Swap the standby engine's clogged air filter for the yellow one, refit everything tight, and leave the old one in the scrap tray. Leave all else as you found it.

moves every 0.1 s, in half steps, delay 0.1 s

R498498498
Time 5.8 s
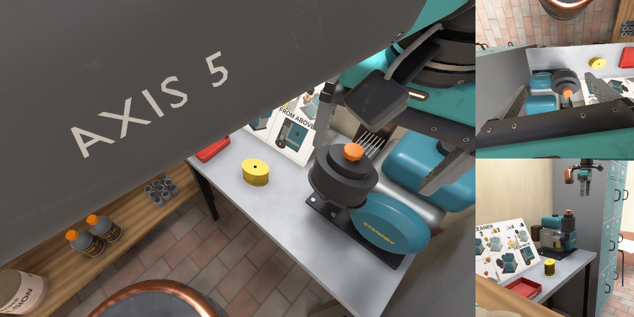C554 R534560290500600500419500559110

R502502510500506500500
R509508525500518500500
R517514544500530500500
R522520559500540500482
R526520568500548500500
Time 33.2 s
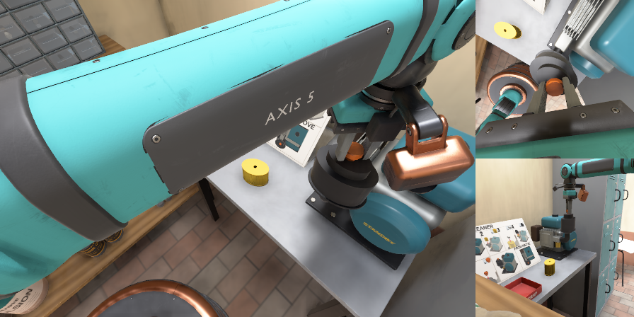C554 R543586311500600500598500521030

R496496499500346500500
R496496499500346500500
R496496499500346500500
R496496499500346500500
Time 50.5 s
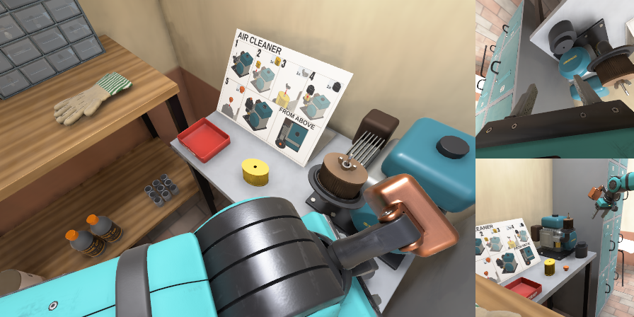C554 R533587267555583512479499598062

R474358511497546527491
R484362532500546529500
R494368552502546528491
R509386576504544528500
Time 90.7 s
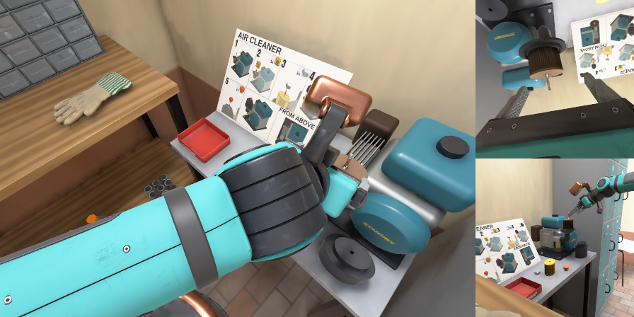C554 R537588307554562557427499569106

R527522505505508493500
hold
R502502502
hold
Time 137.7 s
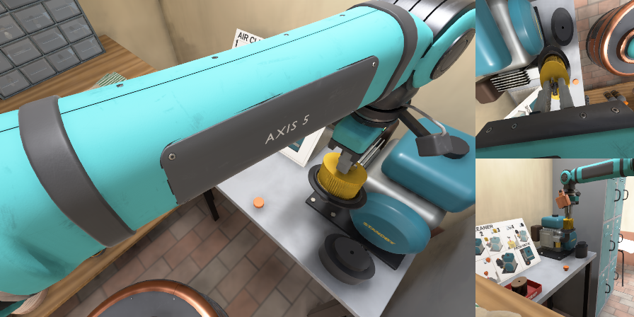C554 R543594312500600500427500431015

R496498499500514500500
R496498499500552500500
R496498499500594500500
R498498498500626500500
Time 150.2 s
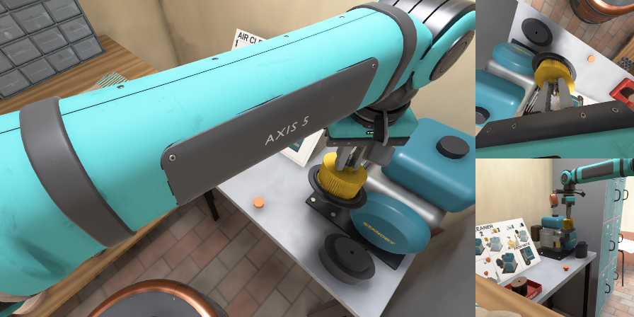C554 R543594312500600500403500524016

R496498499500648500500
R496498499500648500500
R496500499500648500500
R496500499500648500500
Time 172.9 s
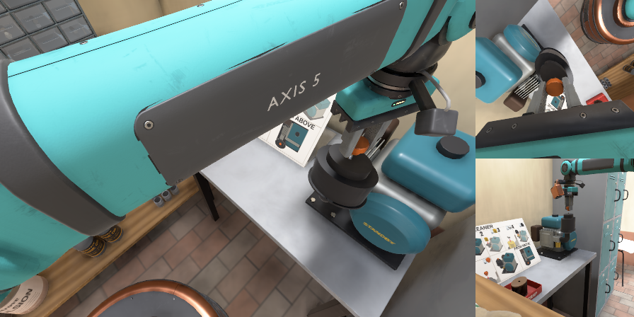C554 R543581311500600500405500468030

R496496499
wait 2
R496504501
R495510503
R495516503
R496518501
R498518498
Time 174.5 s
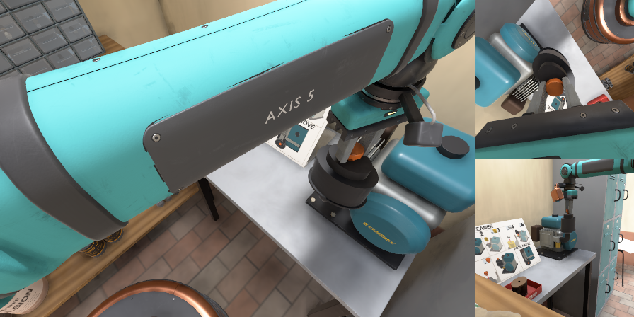C554 R543586312500600500403500477030

R496500499500646500500
R496500499500652500500
R496500499500654500500
R496500499500656500500
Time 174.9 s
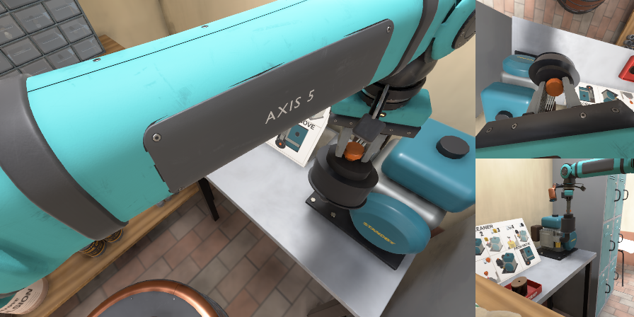C554 R543586312500600500414500551030

R496500499500656500500
R496500499500656500500
R496498499500656500500
R494498499500656500500
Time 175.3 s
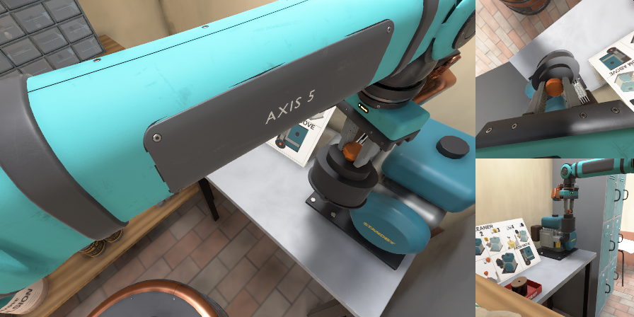C554 R543586311500600500480500598030

R494498499500654500500
R494498499500654500500
R494498499500654500500
R496498499500656500500
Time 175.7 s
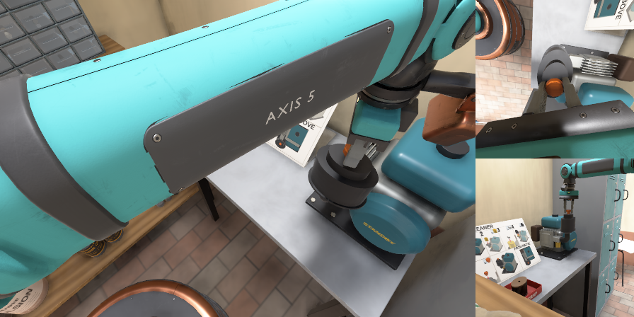C554 R543586311500600500558500581030

R496498499500656500500
R496498499500656500500
R496498499500656500500
R496498499500656500500
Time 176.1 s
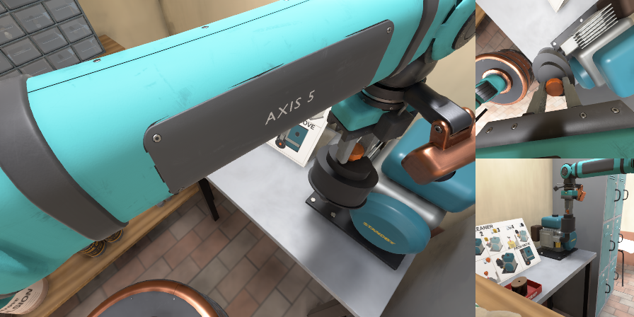C554 R543586311500600500599500512030

R496498499500648500500
R496498499500608500500
R496498499500564500500
hold
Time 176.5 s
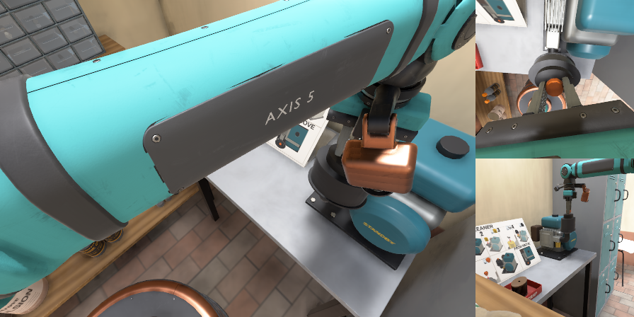C554 R543586311500600500583500444030

hold
hold
hold
hold
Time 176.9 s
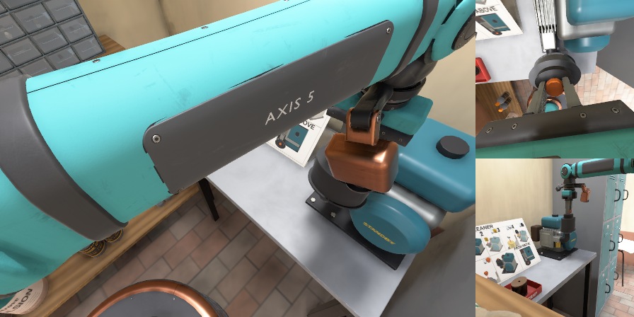C554 R543586311500600500578500438030

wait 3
R498498498500500500514
R498498498500500500511
R498496500500496500500
R498498500500464500500
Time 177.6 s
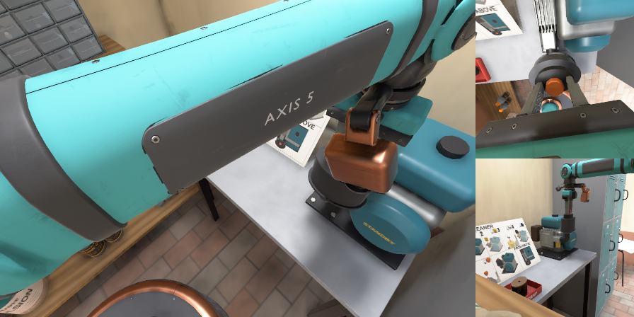C554 R543586311500600500578500438041

R496498501500420500500
R496498499500382500500
R496498499500360500500
R498496498500352500500
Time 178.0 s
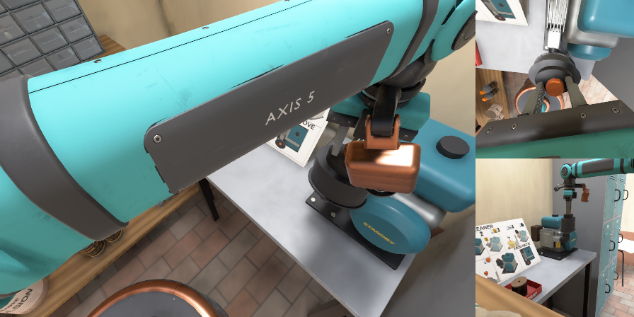C554 R543586311500600500597500474041

R498496498500350498500
R498496500500350498500
R496498501500350498500
R496498501500350500500
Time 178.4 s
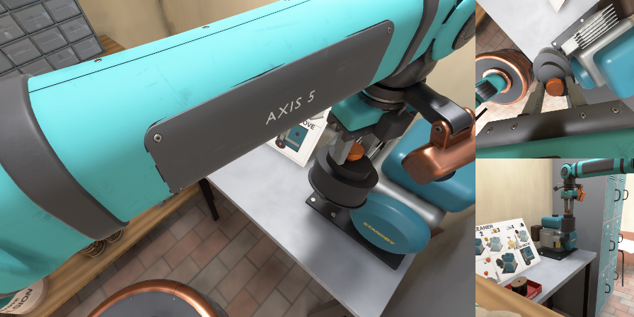C554 R543586311500600500586500551041

R498498498500350500500
R498498498500350500500
R498496498502350500500
R498496498502350500500
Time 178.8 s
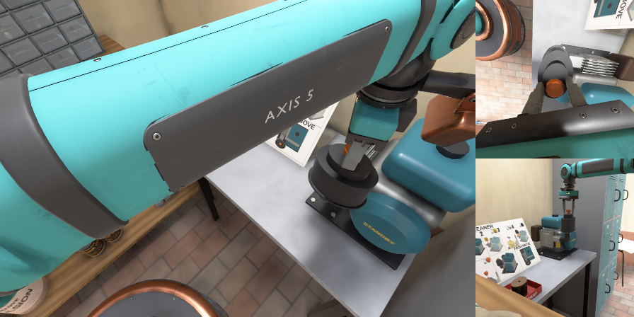C554 R543586311500600499522501597041

R498496498502350500500
R498498498500350500500
R498498498500350500500
R498498500500350500500
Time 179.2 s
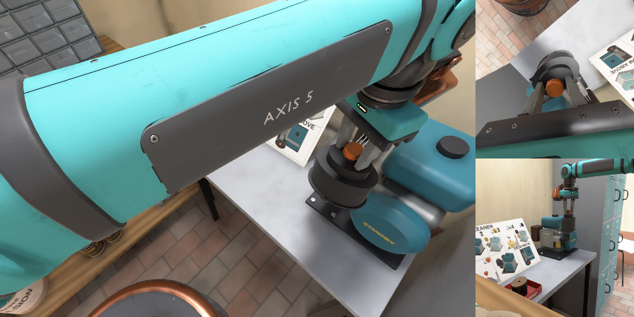C554 R543586311500600500445500584041

R498498500500350500500
R498496500500350500500
R498496498500350500500
R498496498500350500500
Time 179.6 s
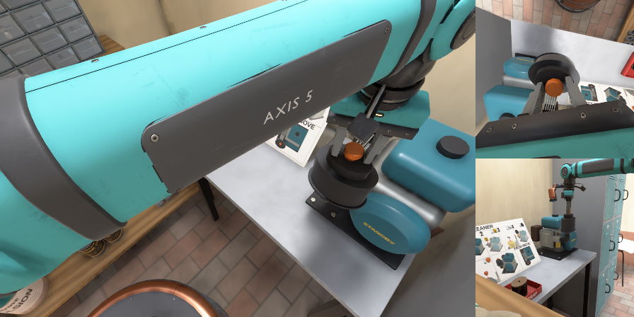C554 R543586311500600500402500518041

R498498498500350502500
R498498498500350502500
R498498500500350500500
R498498500500350500500
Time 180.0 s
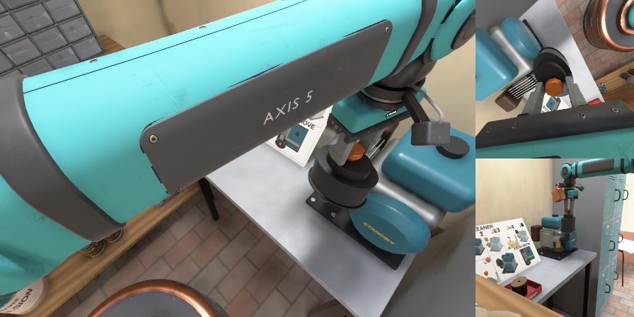C554 R543586311500600500419500442041

R496496499500350500500
R498496498500350500500
R498496498500352500500
R498498500500386500500
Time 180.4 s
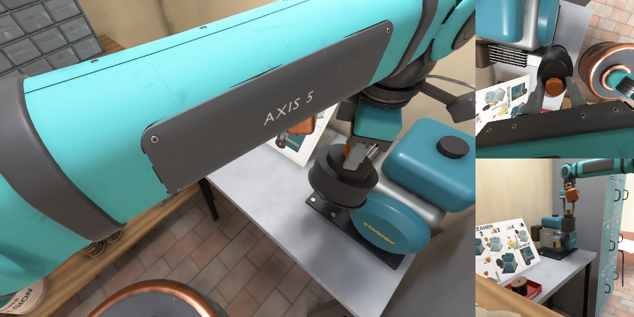C554 R543586311500600500486500401041

R498498500498430500500
hold
R498498498500490500477
hold
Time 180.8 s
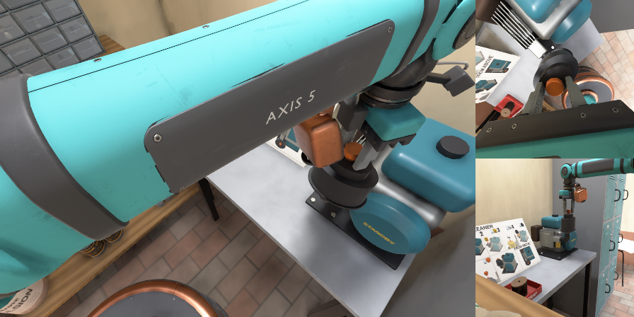C554 R543586311499600500526500403041

hold
hold
R496498499500502500500
R496498499500536500500
R496498499500580500500
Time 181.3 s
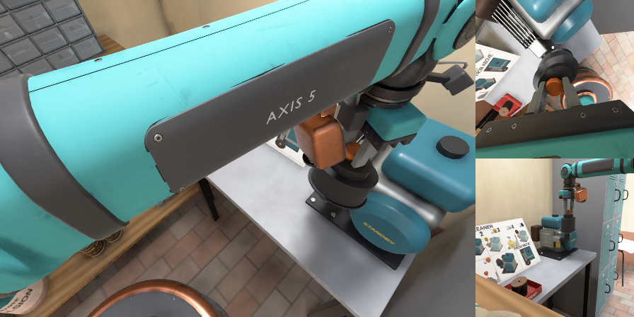C554 R543586311500600500526500403030

R496498499500620500500
R496498499500640500500
R496498499500648500500
R496498499500650500500
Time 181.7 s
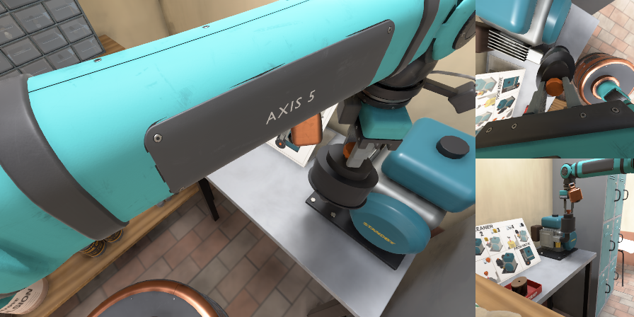C554 R543586311500600500468500405030

R496498499500652500500
R496498499500652500500
R496498499500652500500
R496498499500652500500
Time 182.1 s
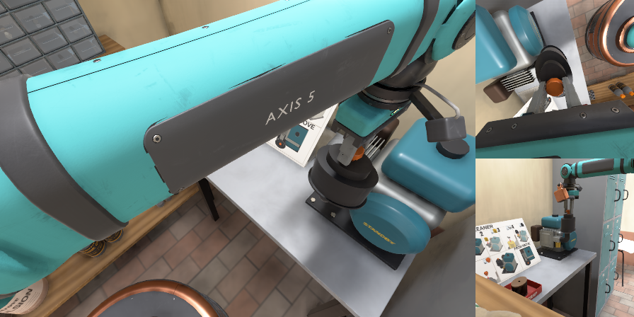C554 R543586312500600500409500458030

R496498499500652500500
R496498499500652500500
R496498499500652500500
R495498497500652500500
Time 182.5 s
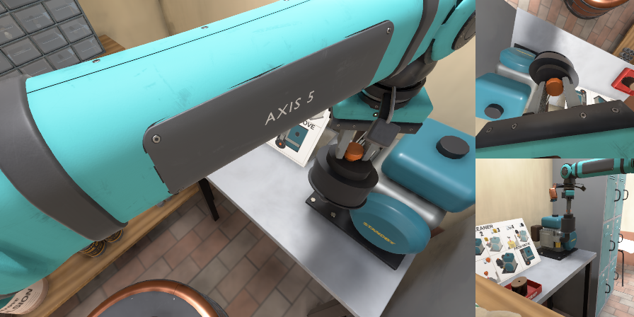C554 R543586312500600500407500536030

R496498499500652500500
R496498499500652500500
R496498499500652500500
R496498499500652500500
